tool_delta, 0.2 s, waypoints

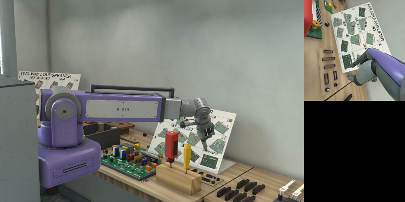R 249 491 1411, 30 95 -1, 5 -1 100, 0, tips 20 31 123, 21 64 123, 6 29 74, -8 26 70, -18 29 63. Base. Camera 646, 1 21 98, 100 -3 0

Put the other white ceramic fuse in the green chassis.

R480459532493500476499t500500500i500500500m500500500r500500498l500501502 B500500500
